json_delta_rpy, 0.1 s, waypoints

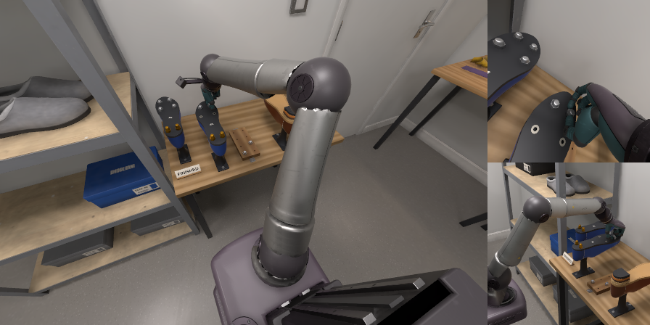R 658 -7 167, 0 0 -100, 100 -7 0, 5, tips 13 33 106, 20 61 108, 6 43 65, -9 41 58, -21 40 52. Base. Camera 10 124 627, 56 -25 -79, -40 -91 0

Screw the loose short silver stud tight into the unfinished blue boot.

{"arm": {"position": {"x": -1.1, "y": -3.2, "z": -1.1}, "rotation": {"roll": -0.3, "pitch": -0.1, "yaw": -3.2}, "grip": 0.00, "thumb": {"thumb_x": 1.5, "thumb_y": 0.5, "thumb_z": -0.5}, "index": {"index_x": -0.1, "index_y": -1.0, "index_z": -0.5}, "middle": {"middle_x": 0.0, "middle_y": 0.0, "middle_z": 0.6}, "ring": {"ring_x": 0.0, "ring_y": -1.0, "ring_z": 0.5}, "little": {"little_x": 0.4, "little_y": -0.1, "little_z": 0.6}}, "base": {"forward": 0.0, "left": -0.1, "turn_left": 0.0}}
